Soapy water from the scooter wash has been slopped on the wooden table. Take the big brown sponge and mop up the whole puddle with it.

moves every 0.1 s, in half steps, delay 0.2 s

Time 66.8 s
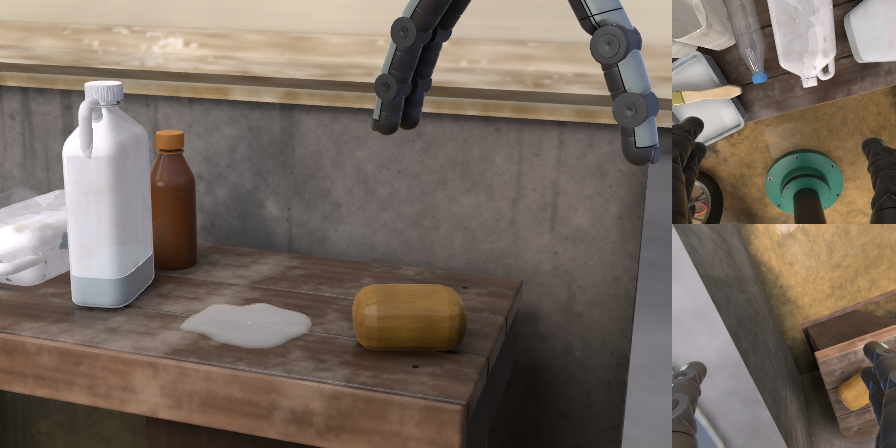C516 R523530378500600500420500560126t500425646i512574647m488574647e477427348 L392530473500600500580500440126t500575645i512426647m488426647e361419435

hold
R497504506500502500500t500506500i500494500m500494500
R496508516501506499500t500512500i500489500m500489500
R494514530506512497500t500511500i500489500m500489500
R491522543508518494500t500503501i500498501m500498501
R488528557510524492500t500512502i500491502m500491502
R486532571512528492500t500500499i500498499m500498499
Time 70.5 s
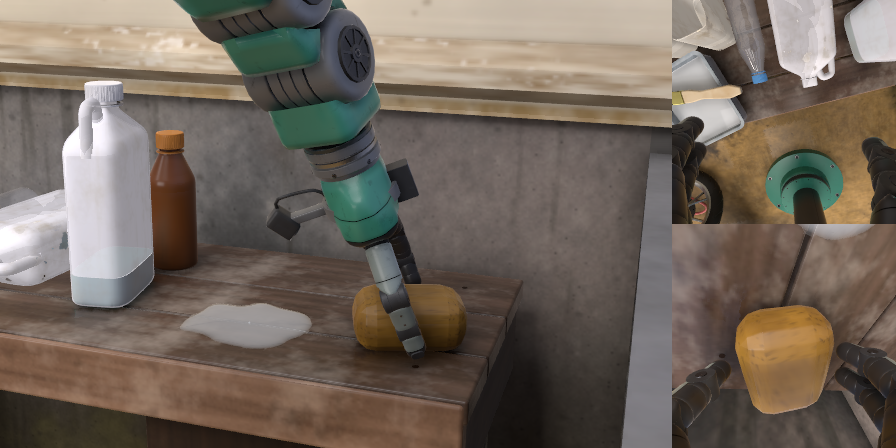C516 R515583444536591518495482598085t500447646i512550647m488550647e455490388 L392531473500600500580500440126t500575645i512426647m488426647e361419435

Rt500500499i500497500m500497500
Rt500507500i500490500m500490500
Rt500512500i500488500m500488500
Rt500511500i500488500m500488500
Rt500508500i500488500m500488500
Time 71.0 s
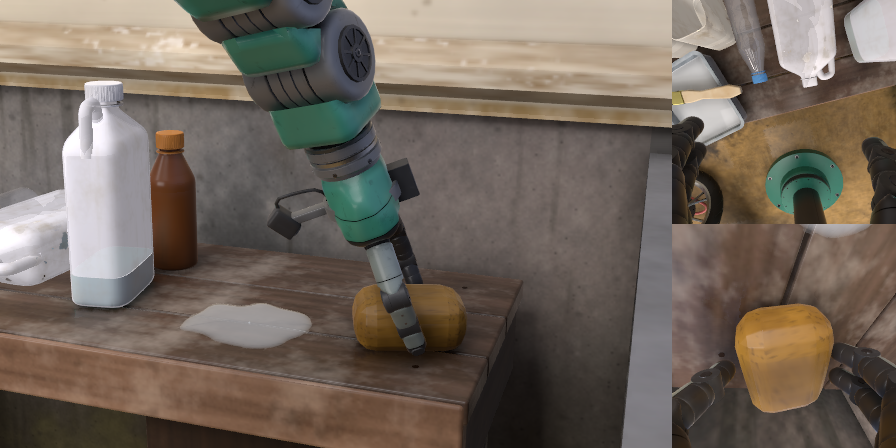C516 R515583444536591518495482598070t500454646i512542647m488542647e455490388 L392531473500600500580500440126t500575645i512426647m488426647e361419435

Rt500506500i500490500m500494500
Rt500510500i500495500m500495500
Rt500506500i500499500m500499500
Rt500511498i500491498m500490498
Rt500521494i500481495m500480495
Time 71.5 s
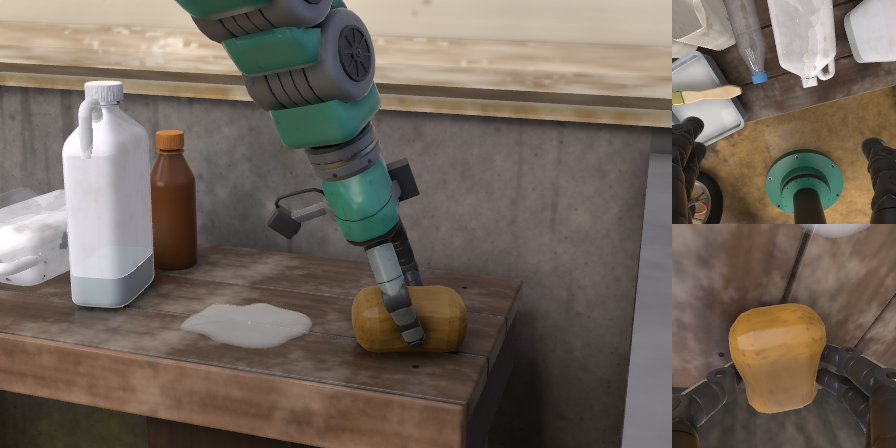C516 R515583444536591519495482598052t500464646i512533647m488533647e455490388 L392531473500600500580500440126t500575645i512426647m488426647e361419435

R500498500500498500500t500529490i500474493m500474493
R497488500500494500500t500524492i500478494
R493478502500488500500t500514496i500486497m500487497
R484468499500482500500t500505500i500493500m500494500
R475464501500474500500t500502501i500496501m500496501
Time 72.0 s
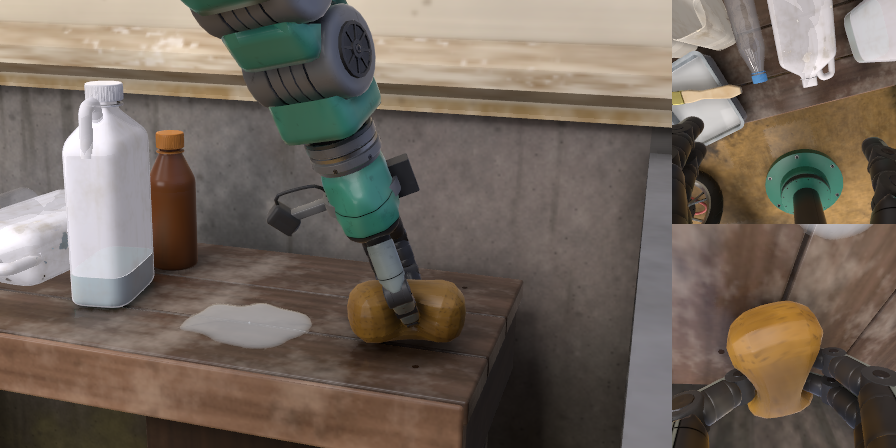C516 R515580445535591520490482598019t500481642i512517644m488517643e455486387 L392531473500600500580500440126t500575645i512426647m488426647e361419435

R452476502499468501500t500501501i500497501m500497501
R435492503499466501500t500502500i500497500m500497500
R431500504500466500500t500502499
R438504503501468501500t500503499i500497499m500497499
R449506499500476503500t500503499m500498499
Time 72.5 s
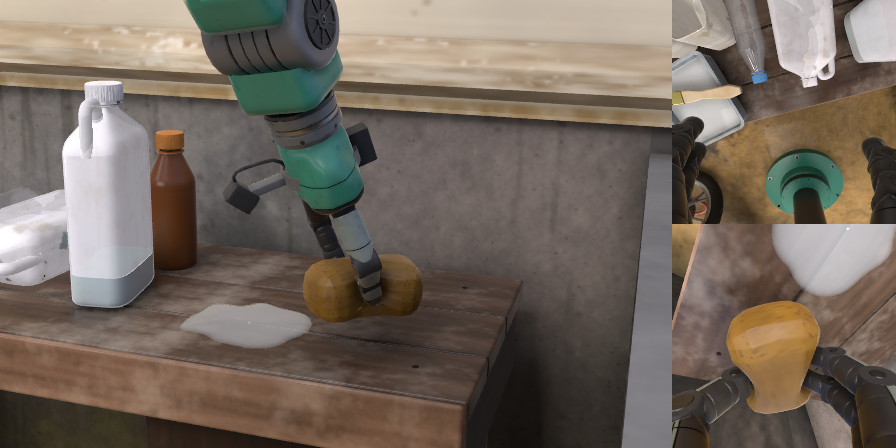C516 R501575446529591529464482591029t500474645i512520647m488519647e454471385 L392531473500600500580500440126t500575645i512426647m488426647e361419436

R468502503500484503500t500503500m500498500
R483500504499492501500i500497499m500498500
R494500500t500503500
Rt500503499i500498499m500498499
hold
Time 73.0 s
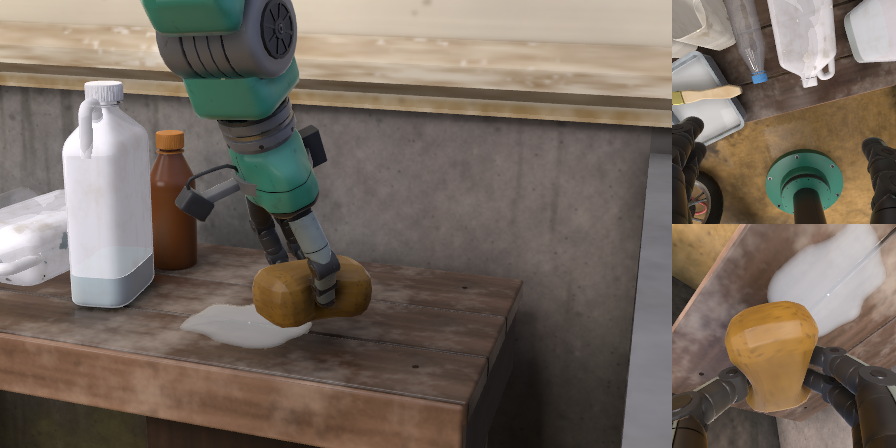C516 R493576446525591532452483586032t500472646i512521647m488521647e452469384 L392531473500600500580500440126t500575645i512426647m488426647e361419435

hold
R497510500501496501500
R492524500500492500500
R485534502500490500500
R479540508500488500500
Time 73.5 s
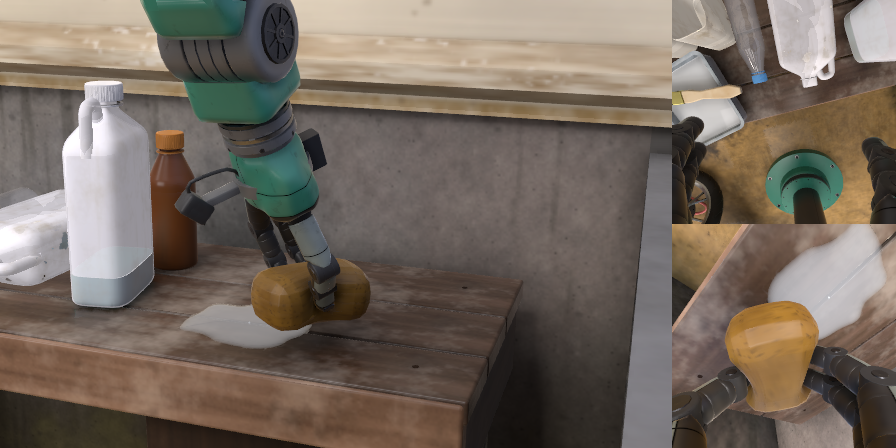C516 R493579446523591533450482585033t500472646i512521647m488521647e453471383 L392531473500600500580500440126t500575645i512426647m488426647e361419435

R480530519500492500500
R480514536
R480504549t500503500i500498500m500498500
R477502555
R477502558503498500500
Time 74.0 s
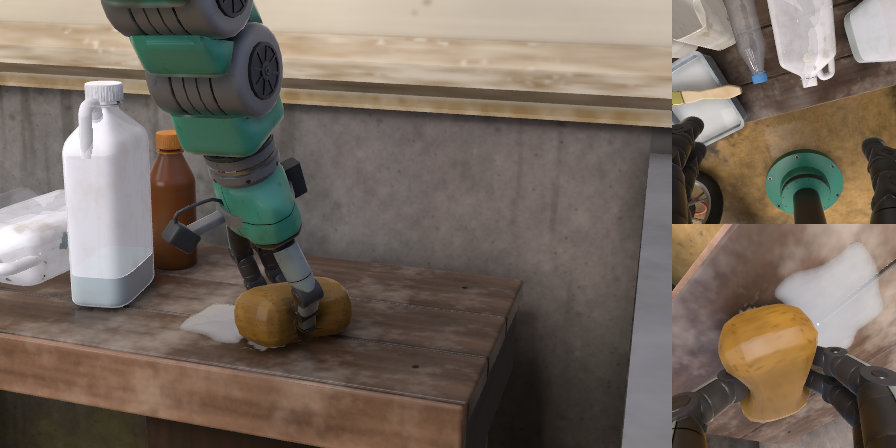C516 R488584453521592534445483582032t500471646i512521646m488521647e450479386 L392531473500600500580500440126t500575645i512426647m488426647e361419435

R477506555
R478502556
R477504555500500500500e469544531
R477504552500502500500e463542534
R472502545500504500500e458532534
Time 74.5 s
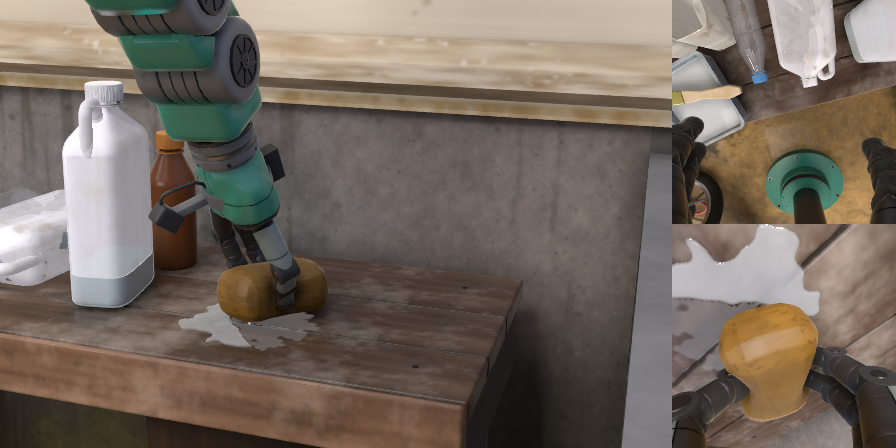C516 R482584467521592534444482581033t500471646i512521647m488521647e444489393 L392531473500600500580500440126t500575645i512426647m488426647e361419435

R471504520500508500500e466500523
R471504490501512499500e478460512
R470502470501514499500
R467502462500516500500 L500500500
R464504456499520501500
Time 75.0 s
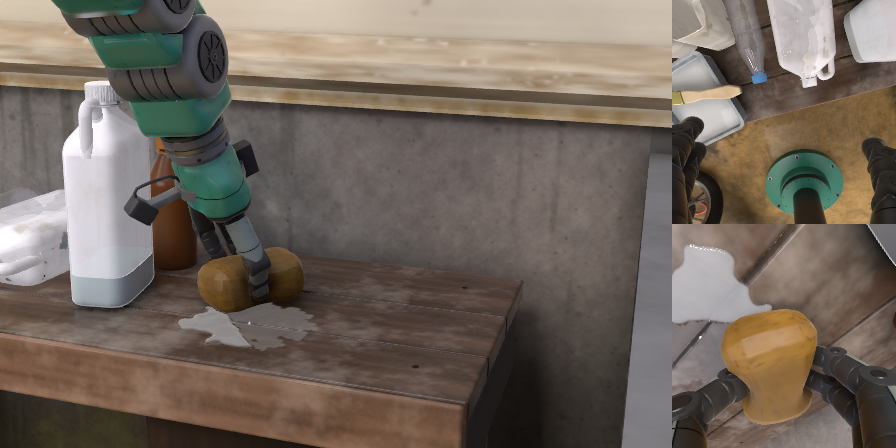C516 R475584470524591533451482585032t500472646i512521647m488521647e436485399 L392531473500600500580500440126t500575645i512426647m488426647e361419435

R468500452499520501500 L500500500
R472502450499518501500
R492502449499512501500
R509504446497506500500 L500500500
R522500449
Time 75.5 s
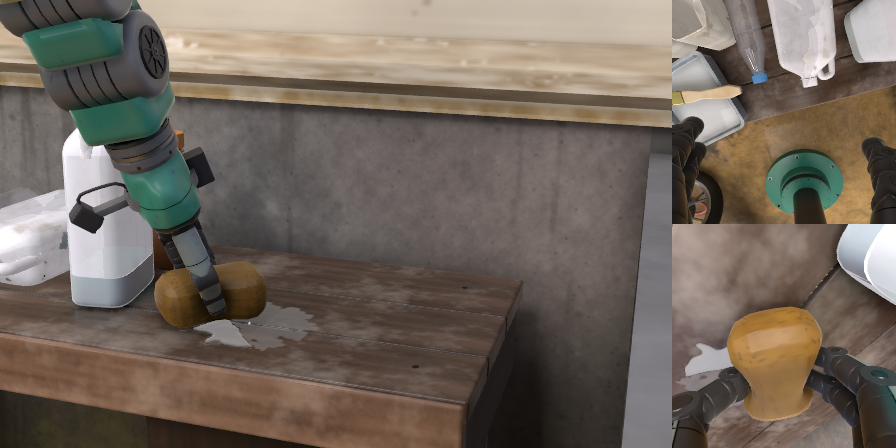C516 R468584457528591529464482592032t500472646i512522647m488521647e429473399 L392531473500600500580500440126t500575645i512426647m488426647e361419436

R526502448
R529502448
R529502451
R527502449499502501500
R528494458
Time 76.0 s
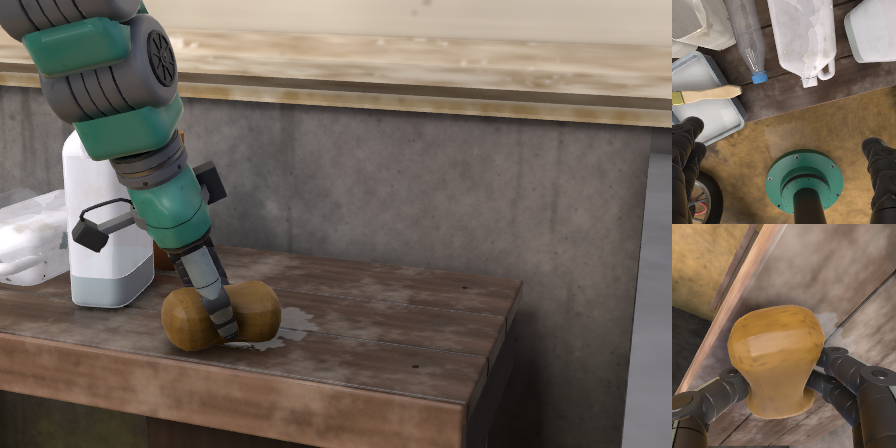C516 R474584443529591529465482592032t500473646i512522647m488521647e435469393 L392531473500600500580500440126t500575645i512426647m488426647e361419436

R532476477500506500500
R535462497500512500500
R551462512499516499500
R569472517499516499500
R586484522500516500500
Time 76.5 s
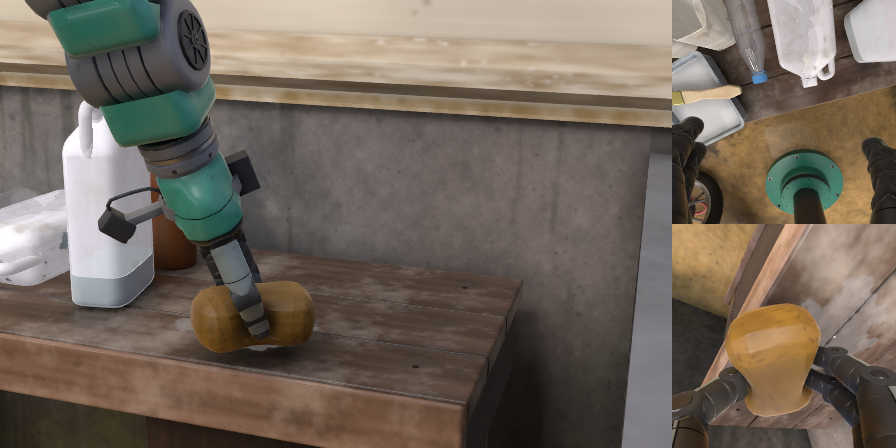C516 R484578438531592526473482595032t500472646i512522647m488521647e441464389 L392531473500600500580500440126t500575645i512426647m488426647e361419435

R593492523500516500500
R590498523501514499500
R583502519501512499500
R570512515501512499500
R551526512500514497500
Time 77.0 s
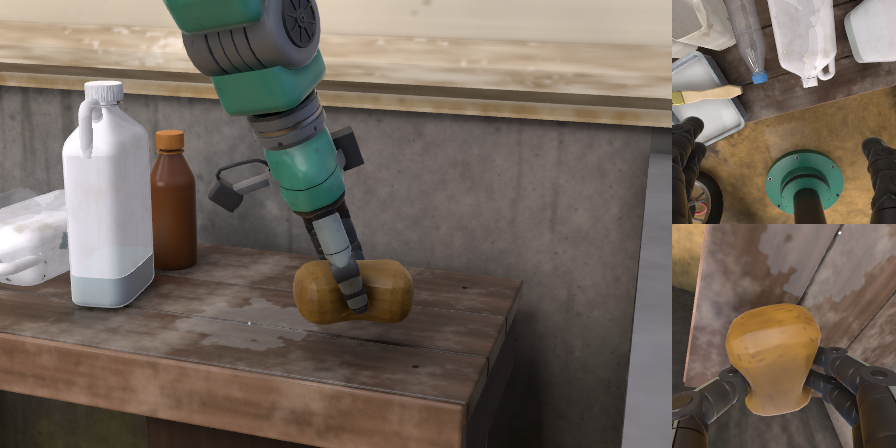C516 R507576444533592522486482597032t500472646i512522647m488521647e451475389 L392531473500600500580500440126t500575645i512426647m488426647e361419435

R530532506500512497500
R516528504501508499500
R507518501501506499500
hold
L500500500
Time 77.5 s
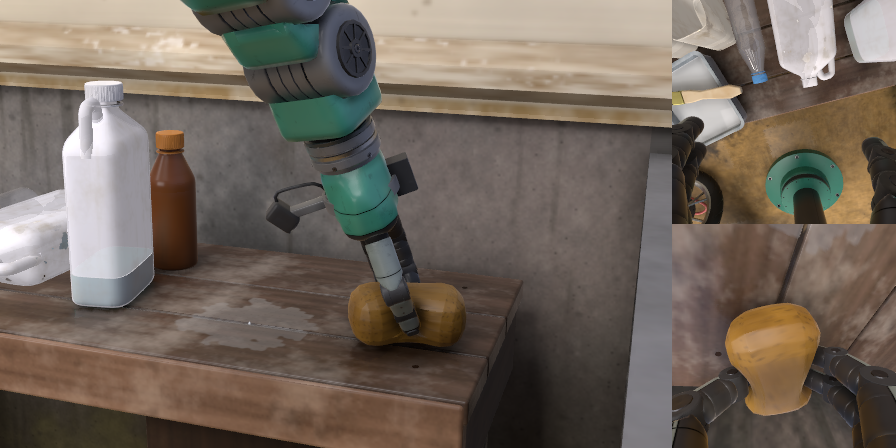C516 R515582446536592519495482598032t500472646i512522647m488521647e453492389 L392531473500600500580500440126t500575645i512426647m488426647e361419435

R501502499
hold
hold
Rt500496500i500505500m500506500
Rt500483501i500520501m500521501
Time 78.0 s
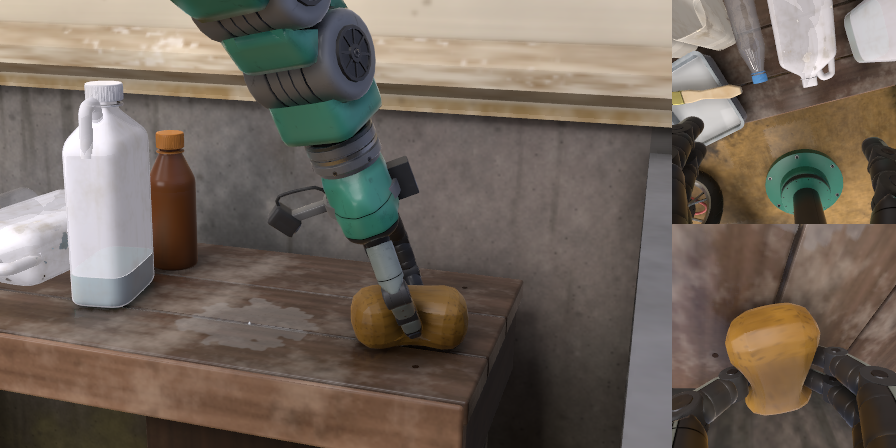C516 R515582446536591519495482598032t500472646i512522647m488521647e452493389 L392531473500600500580500440126t500575645i512426647m488426647e361419435

Rt500476500i500529500m500530500
Rt500479499i500526499m500526499
Ri500516498
hold
hold
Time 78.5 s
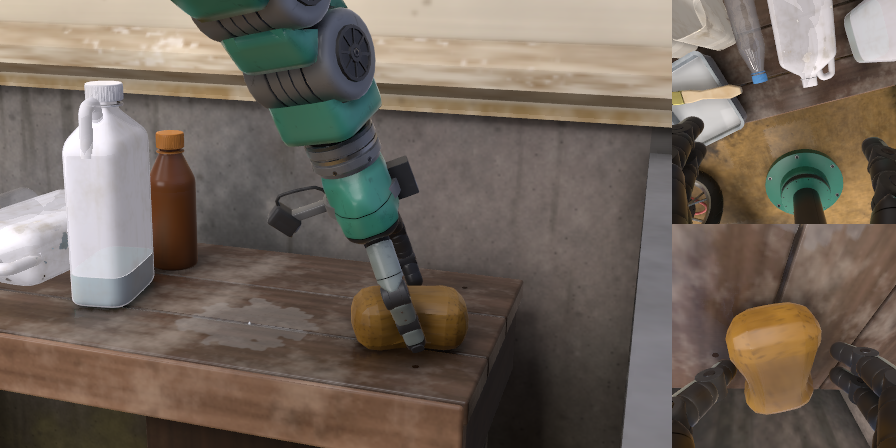C516 R515582446536591519495482598086t500448646i512551647m488551647e452492389 L392531473500600500580500440126t500575645i512426647m488426647e361419435

Rm500501500
hold
R499498499
R499490499
R496478499
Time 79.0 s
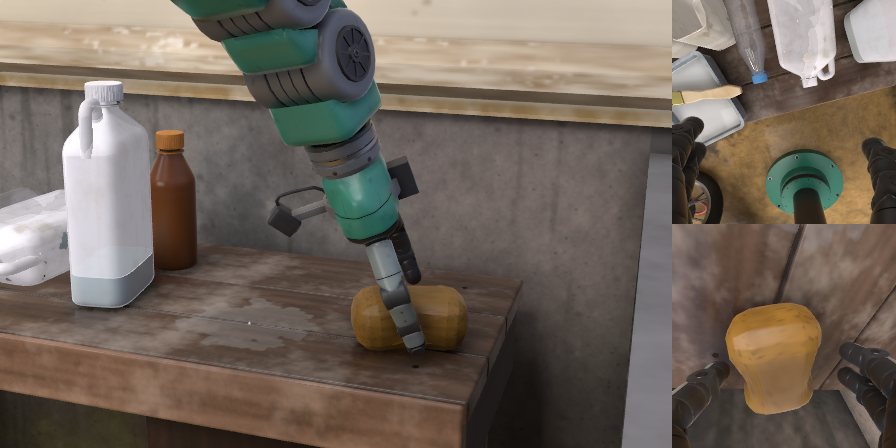C516 R515582446536591519495482598090t500446646i512553646m488553647e452492389 L392531473500600500580500440126t500575645i512426647m488426647e361419435

R494460497
R490442496
R485432492
R486424495
R488428495
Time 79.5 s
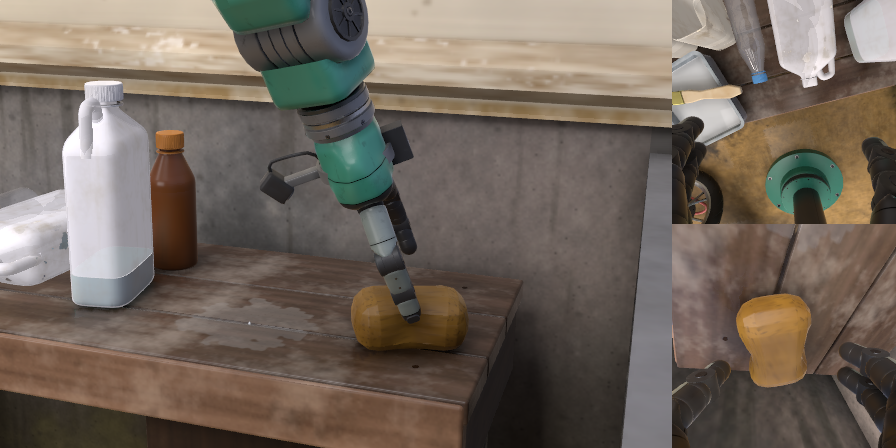C516 R513571444536591519495482598090t500446646i512553646m488553647e452475390 L392531473500600500580500440126t500575645i512426647m488426647e361419436

R488438495
R491456495
R494470497
R497486497
R499496499
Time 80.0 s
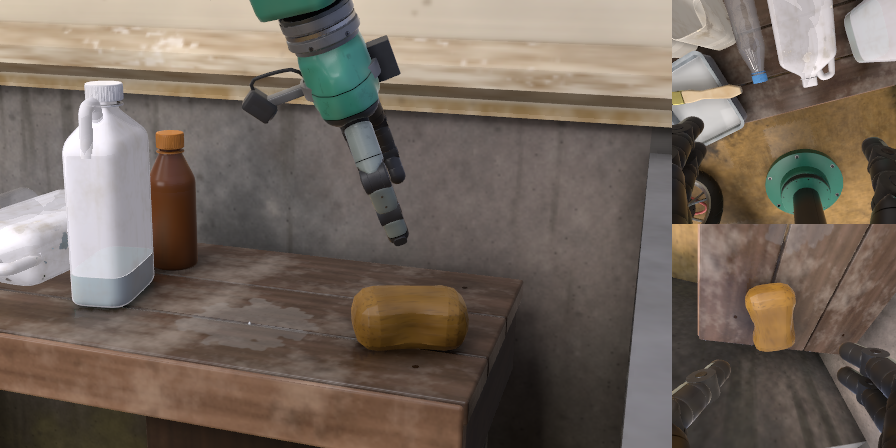C516 R510556443536591519495482598090t500446646i512553646m488553647e450459389 L392531473500600500580500440126t500575645i512426647m488426647e361419436

R500500500
hold
hold
hold
hold
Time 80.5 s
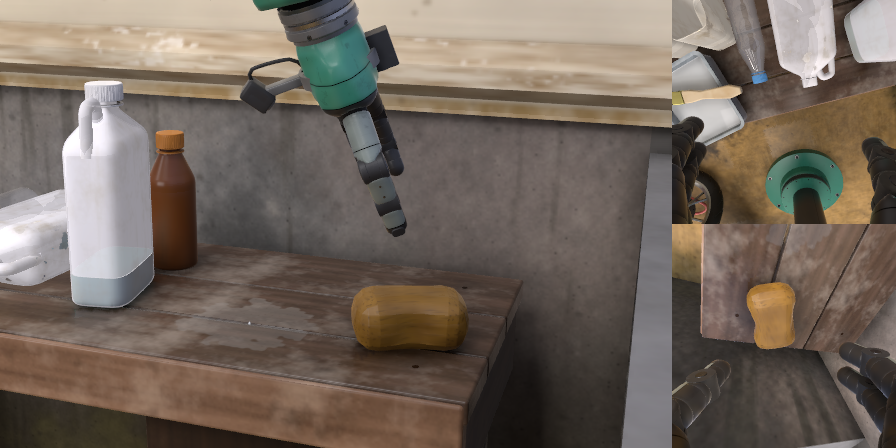C516 R510556443536591519495482598090t500446646i512553646m488553647e450459389 L392531473500600500580500440126t500575645i512426647m488426647e361419435

hold
hold
hold
hold
hold
